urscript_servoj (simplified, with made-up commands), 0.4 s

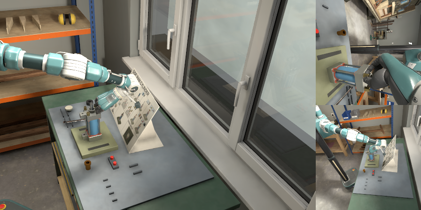R joints 76 64 -117 45 139 -107 150, 386 -464 1000, 13 65 -75, -98 21 1, 0, tips 13 35 124, 17 55 124, 6 45 63, -10 43 56, -22 42 50. Torso joints 868. Base. Camera -697 -1204 1920, 77 31 -56, 40 -91 6
servoj([1.3293, 1.1164, -2.0432, 0.7895, 2.4284, -1.8647, 2.6207])
rq_move(254)
set_thumb([0.013, 0.035, 0.124])
set_index([0.017, 0.055, 0.124])
set_middle([0.006, 0.045, 0.063])
set_ring([-0.010, 0.043, 0.056])
set_little([-0.022, 0.042, 0.050])
set_torso([0.868])
set_base([0.000, 0.000, 0.0000])

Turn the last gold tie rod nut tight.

servoj([1.3121, 1.2301, -1.9973, 0.9082, 2.5367, -1.7504, 2.7905])
rq_move(255)
set_thumb([0.025, 0.078, 0.098])
set_index([0.024, 0.022, 0.103])
set_middle([0.006, 0.045, 0.064])
set_base([0.000, 0.000, -0.0004])
